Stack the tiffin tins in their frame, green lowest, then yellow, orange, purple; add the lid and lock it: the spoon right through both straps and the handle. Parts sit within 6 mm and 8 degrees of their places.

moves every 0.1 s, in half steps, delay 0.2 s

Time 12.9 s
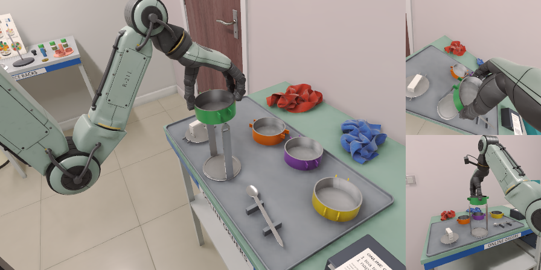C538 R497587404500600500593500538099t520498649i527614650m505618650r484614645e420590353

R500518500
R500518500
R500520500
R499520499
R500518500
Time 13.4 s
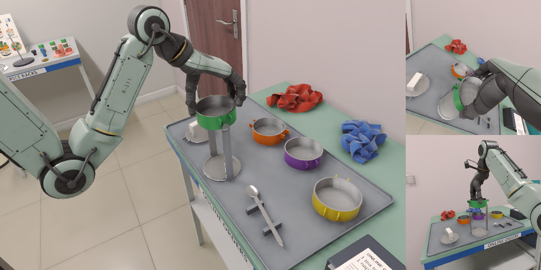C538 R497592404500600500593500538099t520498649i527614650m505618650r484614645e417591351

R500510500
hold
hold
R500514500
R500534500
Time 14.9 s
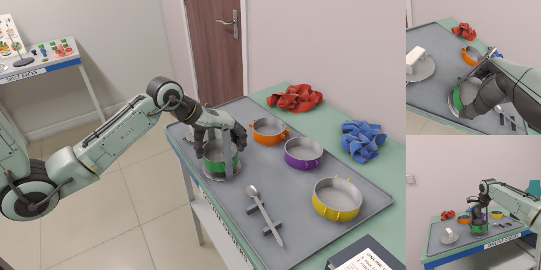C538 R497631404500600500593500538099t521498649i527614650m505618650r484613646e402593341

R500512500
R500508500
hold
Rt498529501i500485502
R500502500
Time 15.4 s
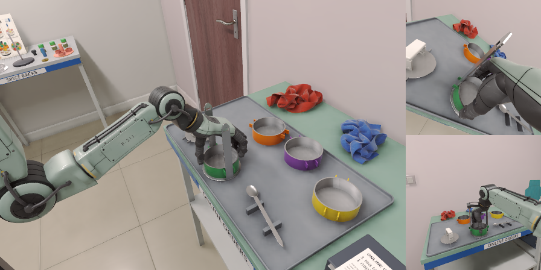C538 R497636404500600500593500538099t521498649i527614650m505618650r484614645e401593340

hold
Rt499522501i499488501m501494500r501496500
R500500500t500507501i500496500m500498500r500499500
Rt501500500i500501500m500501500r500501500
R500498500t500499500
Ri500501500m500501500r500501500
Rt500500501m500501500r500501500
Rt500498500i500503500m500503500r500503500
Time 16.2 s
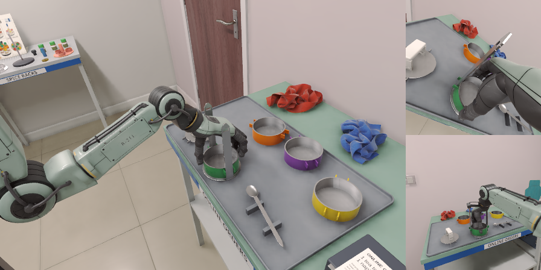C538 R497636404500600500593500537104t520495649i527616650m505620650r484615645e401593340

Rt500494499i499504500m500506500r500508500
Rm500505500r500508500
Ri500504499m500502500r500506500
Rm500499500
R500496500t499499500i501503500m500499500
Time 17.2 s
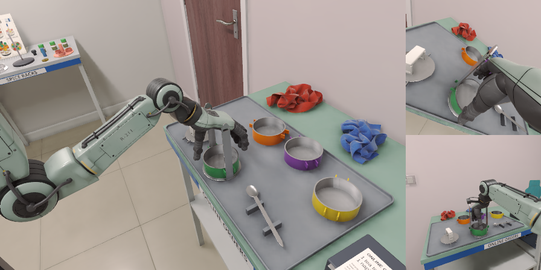C538 R497629404500600500593500537115t519488648i528624649m505625650r484625645e401593340

R525398488499522501500
R536404481499524501500
R548412474499526501500
R564424466499526501500
R576438458497526500500
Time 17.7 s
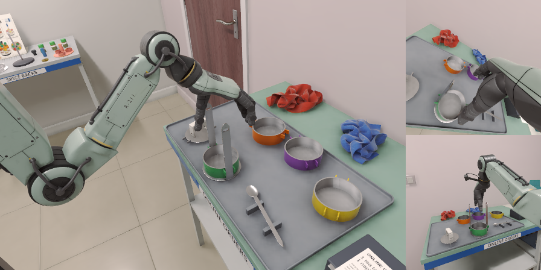C538 R503602400500600501598500519115t519488648i528624650m505625650r484625645e413592348

R584458452497526500500
R590476449500526500500
R591492448500526500500
R591506448499526499500
R590520449499524499500
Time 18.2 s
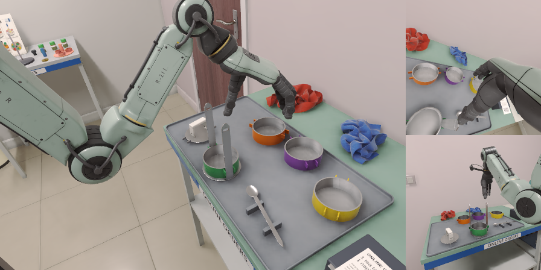C538 R525589387499600501600501494115t519488648i528624650m505625650r484625645e433586356

R586532451499524499500
R584542452500526497500
R582550455498526496500
R577558457498526496500
R570566461500526497500
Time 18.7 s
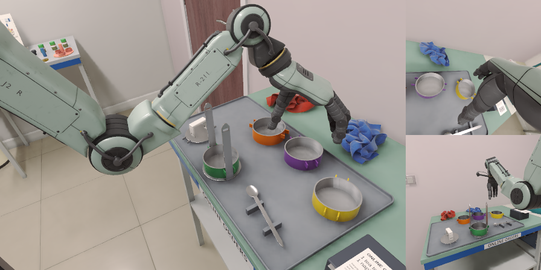C538 R549597373499600501595502470115t519488648i528624650m505625650r484625645e447581355

R562576465500524497500
R552584469500520497500
R536580479499514499500
R522568488498508496500
R510550495500504497500
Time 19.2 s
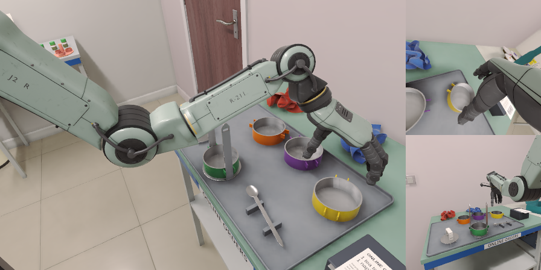C538 R567617363498600501587502450115t519488648i528624650m505625650r484625645e456576354

R501530501
R500516503
R499510501
hold
hold
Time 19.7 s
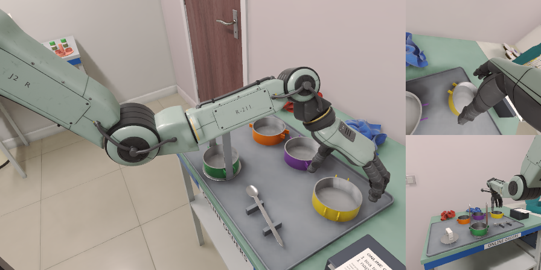C538 R569626362499600500585501448115t519488648i528624650m505625650r484625645e458575354

hold
R499516499
R499532499499500499500
R499542499
R499542501
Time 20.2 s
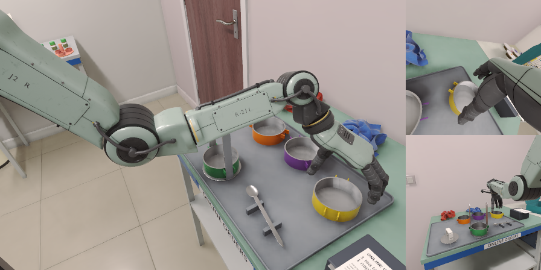C538 R569629362500600500585501448115t519488648i528624650m505625650r484625645e457575354

R499532501
R500518500
hold
hold
hold
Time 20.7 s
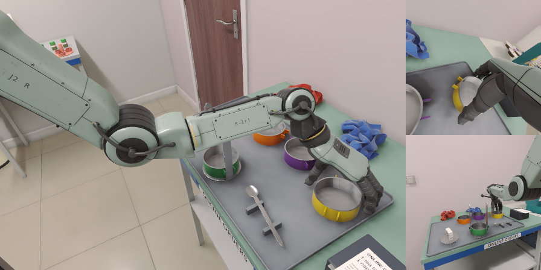C538 R569637362500600500585500448115t519488648i528624650m505625650r484625645e457575354

hold
R500502500500502500500t500506501i500495501m500496500r500497500
R500504500t500508501i500494500m500495500r500495500
Ri500495500m500495500r500495500
Rt500504500i500496500m500495500r500495500
R499500499t500499500i500495500m500499500r500495500
Ri500495500r500495500
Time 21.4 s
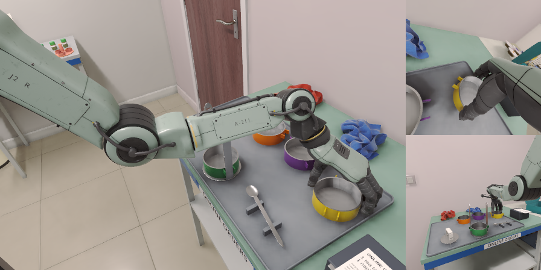C538 R569638362500600500585500447104t520495649i528617650m505620650r484620645e457575354

Rt500507501i500499500m500498500r500495500
Rt500521502i499495501m500495500
Rt501531502i499488502m500492501
Rt500530501i499484502m500490501r500495501
Ri500483501m501489500
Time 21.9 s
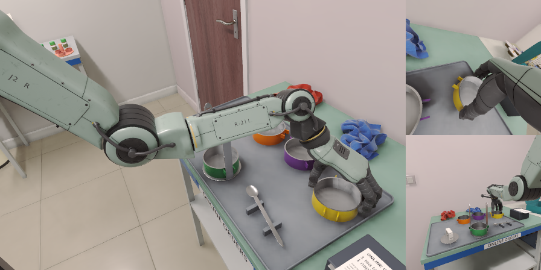C538 R569638362500600500585500447101t520497649i527615650m505619650r484614645e457575354

hold
Rt499529500
Rr501496500
R500496500
R499480501
R494456503500498500500
R482430511500492500500
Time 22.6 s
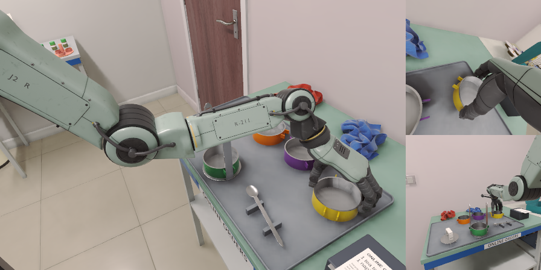C538 R569637362500600500585500447099t520498649i528614650m505618650r484614646e457575354

R468412520500486500500
R454408526500480500500
R445414531501472501500
R438420535500468503500
R435424538499468501500
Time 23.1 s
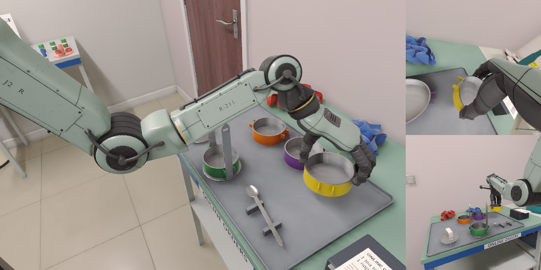C538 R561616366501600500591499458099t520498649i528614650m505618650r484614645e451579354

R430430541500468500500
R424436544501468501500
R423440546500468503500
R421442545500468503500
R419446548500468503500
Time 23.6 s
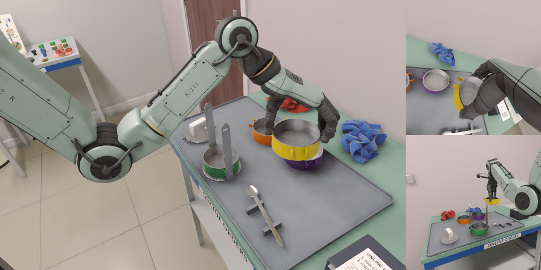C538 R541597378502600500599498488099t520498649i528614650m505618650r484614645e441584353

R417450549500468503500
R415456552500468503500
R413462551500468503500
R412470552501470501500
R412480552501472501500
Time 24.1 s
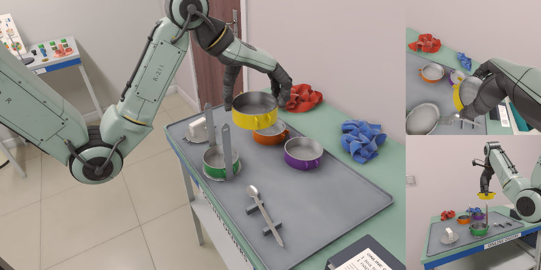C538 R518583391501600500598499518099t520498649i528614650m505618650r484614645e434586355

R420498546500478503500
R437514537500486503500
R463522523
R485520511501498501500
R497514503501498501500
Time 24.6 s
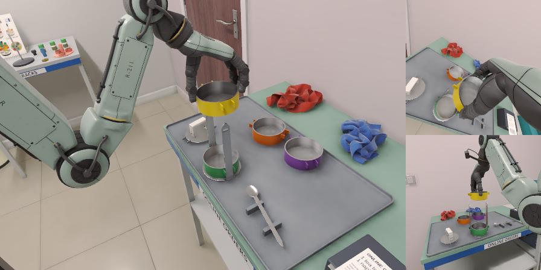C538 R498582403501600500593499537099t520498649i528614650m505618650r484614645e425589356

R500508500
R500504500
hold
hold
hold
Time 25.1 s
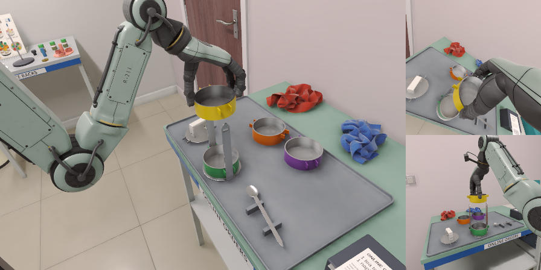C538 R497584404501600500593499538099t520498649i528614650m505618650r484614645e422590354

hold
R500500500
R500502500497502500500
R499506499
R499508501
R500510500
R500508500
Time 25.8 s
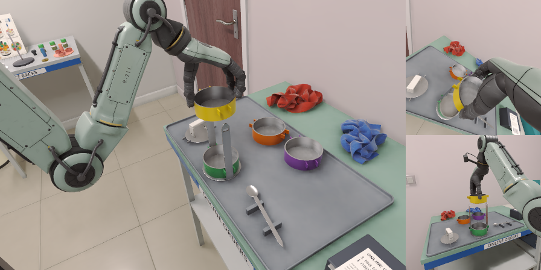C538 R497585404500600499593500537099t520498649i528614650m505618650r484614645e421590354

hold
hold
R500500500
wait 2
R499500499
R499502499
R500506500
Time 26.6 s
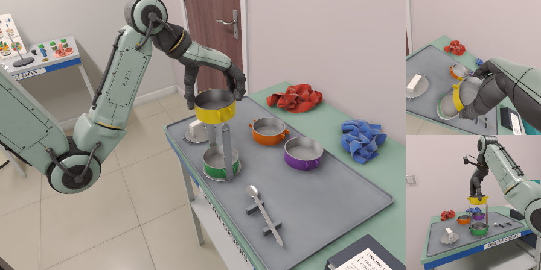C538 R497587404500600499593500537099t520498649i528614650m505618650r484614645e420590354

R500510500
R500516500
R500520500
R500520500
R500520500
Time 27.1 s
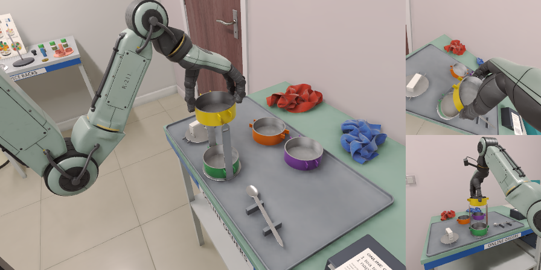C538 R497589404500600499593500537099t520498649i528614650m505618650r484614645e419591352

R499520499
R499518499
R500510500
hold
hold
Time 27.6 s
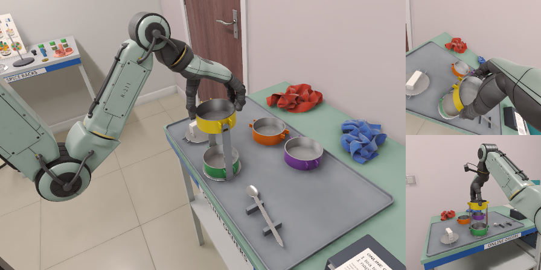C538 R497595404500600499593500537099t520498649i528614650m505618650r484614645e415591350

R500516500
R500536500
R499560499
R499574499
R499584499
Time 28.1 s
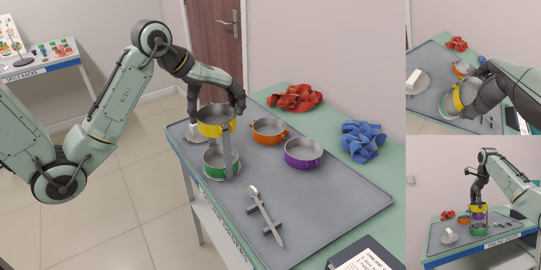C538 R497600404500600499593500537099t520498649i528614650m505618650r484614645e413592348

R500584500
R500570500
R500550500
R500532500
R500518500
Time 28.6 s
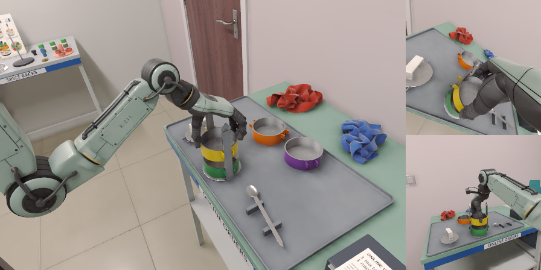C538 R497621404500600499593500537099t520498649i528614650m505618650r484614645e404593342

R500510500
R500508500
hold
hold
Rt501522501i499488501m500493500
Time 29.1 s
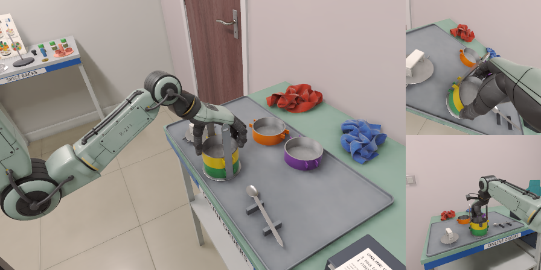C538 R497626404501600499593500537099t520498649i528614650m505618650r484614645e402593341

R499498501t500507501i500496501m500498500r500499500
Rt500499500i500501500m500501500r500501500
hold
Ri500501500m500501500r500501500
Rt500500501i500501500m500501500r500502500
Rt500498500i500503500m500503500r500503500
Rt500494499i500504501m500506500r500508500
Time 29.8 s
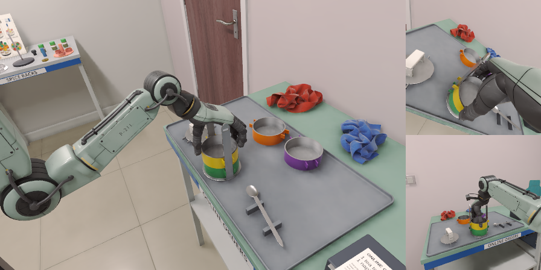C538 R497626404501600499593500537104t520495649i528616650m505620650r484615645e402593341

Rt500494499i499503501r500508500
Ri499504499m500502500r500506500
hold
R503490500i500503499
R506470503
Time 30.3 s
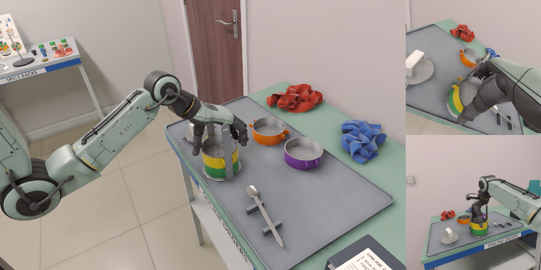C538 R497626404501600499593500537115t520488648i527621650m505625650r484624646e402593341

R521456516500494500500
R544450535500486500500
R565458551500478500500
R578478560500472500500
R581496563500470500500
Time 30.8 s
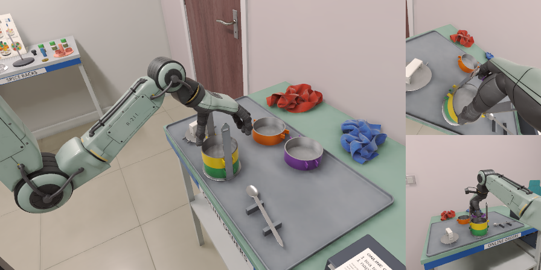C538 R502618408501600500591499542115t520488648i527624649m505625650r484625646e410592346

R581508563501470501500
R579518562503472500500
R575526560501472499500
R569530555501474499500
R559534545501480499500
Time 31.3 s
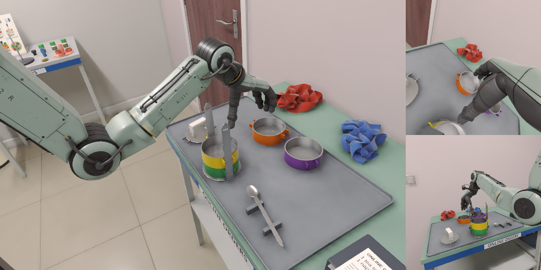C538 R524617425500600499576501565115t520488648i527624649m505625650r484625646e434586360

R541532532501488499500
R522524517501494499500
R509518508
R502512504
hold
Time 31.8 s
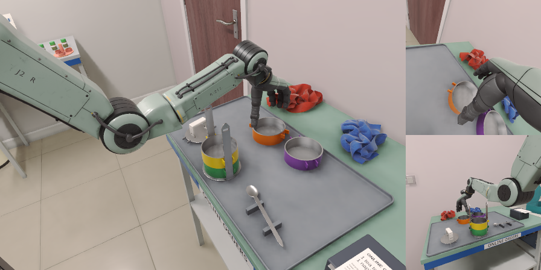C538 R538625435499600499564501577115t520488648i527624649m505625650r484625646e448577367

hold
hold
R499518499
R499534499
R499542499
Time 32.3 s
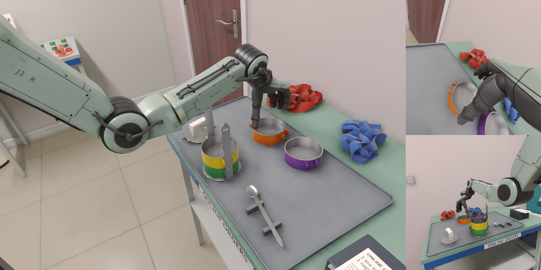C538 R538626436500600499564501577115t520488648i527624649m505625650r484625646e448577367

R501542499
R501532499501500499500
R500518500
hold
hold
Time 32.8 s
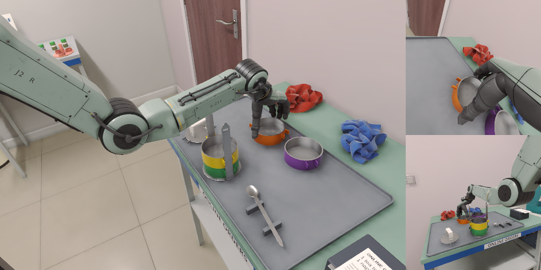C538 R538636436500600500564500577115t520488648i527624649m505625650r484625646e448578367

R500500500
hold
Rt500505501i500497501m500498500r500499500
R500502500t500508501i500493501m500495500r500495500
R500504500m500495500
R500502500500498503500t499505500m500495500r500495500
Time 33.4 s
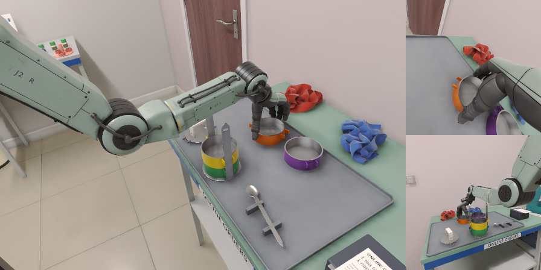C538 R538637436500600500564500577113t520491649i527622650m505624650r484624646e447578367

Rt499499500i500502499m500495500r500495500
R501500501500500500500t500501500i500501500m500499500r500495500
Rt501512502i500495501m500497501r500496500
Rt501525502i500487502m500495501
Rt501531501i500484502m500491500
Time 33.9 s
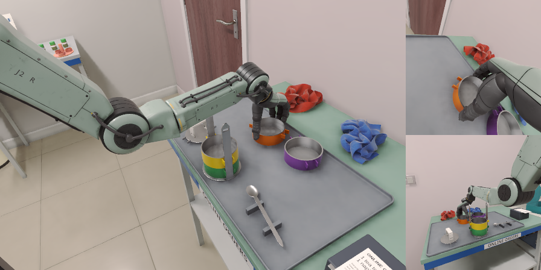C538 R538638436500600500563500577105t520495649i527619650m505619650r484616645e448577367

Rt500529501m500490500r500495500
Ri499484502
Rm500489501
Rr501495501
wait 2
R499480499
R499456499500502500500
R497426497500506500500
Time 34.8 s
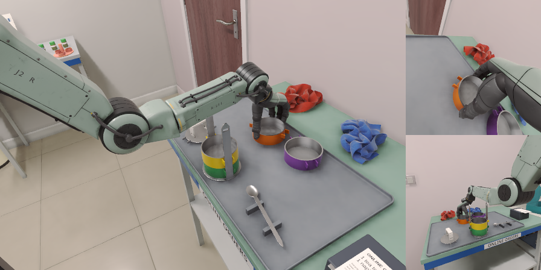C538 R538638436500600500563500577100t521498649i527616651m505619650r484614646e448578367

R490406493500510500500
R479400484500516500500t498529501m501490500r500497500
R468404473499520501500
R459408465499522501500
R452412461499522501500
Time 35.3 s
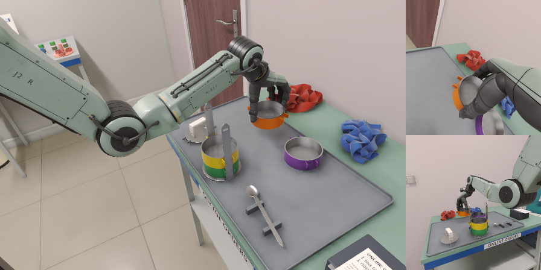C538 R536617434500600501570499572100t520498649i527616651m505619650r484614646e445579366

R446422456499520501500
R441428452499520501500
R434434448499522501500
R430440444499522501500
R428448442497520503500
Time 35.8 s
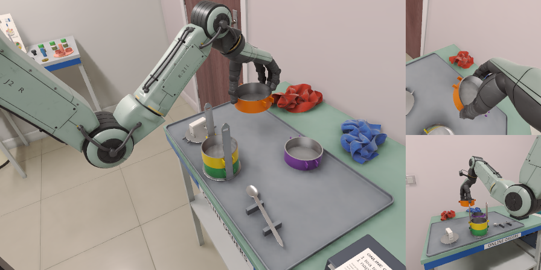C538 R522594423501600501583499556100t519498649i527616651m505619650r483614646e438583363

R427458441497520503500
R431478445497516503500
R443494453499510501500
R465506470
R484514485
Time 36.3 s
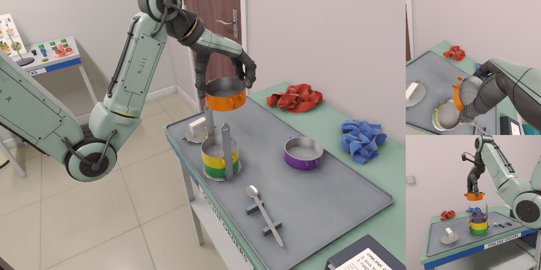C538 R502582407501600501592499540100t519498649i527616651m505619650r483614646e427588358

R494514495
R499510499497500503500t501529501r501496500
hold
hold
hold
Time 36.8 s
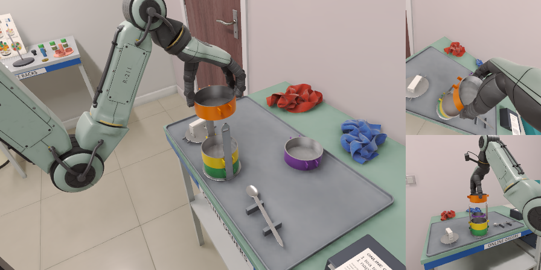C538 R497584403500600500593500538100t519498649i527616651m505619650r483614646e422590354

R500500500
R500502500503502500500
R499506501
R499508501500502500500
R500508500
R500508500
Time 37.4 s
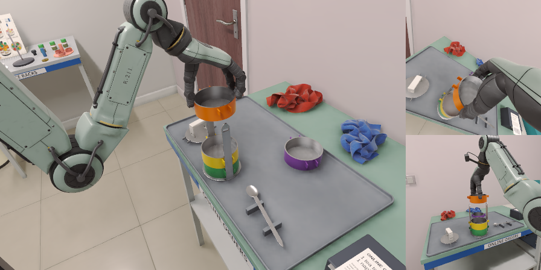C538 R497585403499600501593500537100t520498649i527616651m505619650r484614645e421590354

R500506500
R500504500
hold
hold
hold
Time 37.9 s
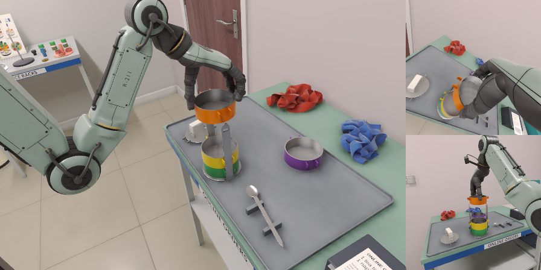C538 R497587403499600501593500536100t520498649i527616651m505619650r484614645e420590353

R500500500
R500504500
R500510500
R500516500
R500520500
R499524499
